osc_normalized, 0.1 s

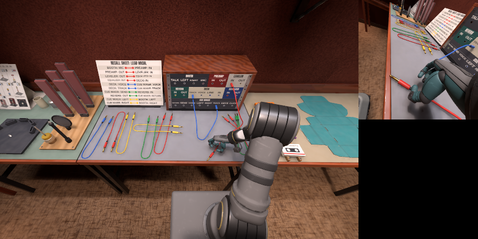R 395 -31 38, -23 21 -95, 67 75 0, 13, tips 14 21 91, 14 58 92, 5 37 63. Base. Head 0 49. Camera 18 158 711, 66 0 -75, 0 -100 0

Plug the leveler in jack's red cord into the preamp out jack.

[-0.001, -0.005, -0.007, 0.000, 0.000, 0.000, 0.67, 0.000, 0.000, 0.000, 0.000, 0.000, 0.000, 0.000, 0.000, 0.000, 0.000, 0.000, 0.000, 0.000, 0.000]
